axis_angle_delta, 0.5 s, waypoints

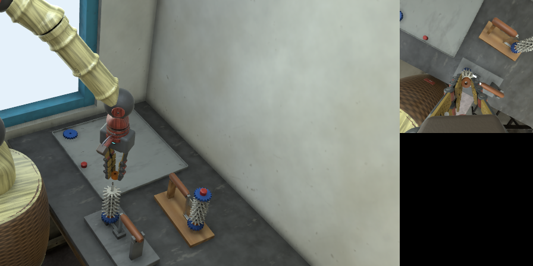R 372 -148 242, 5 4 -100, 56 -83 -1, 22. Base. Camera -174 -1085 1295, 53 58 -62, 81 -56 17

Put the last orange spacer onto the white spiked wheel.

position: -1.0 -0.7 -1.9; rotation: -0.64 0.77 0.08 0.4; gripper: 0.0
base: 0.0 0.0 0.0
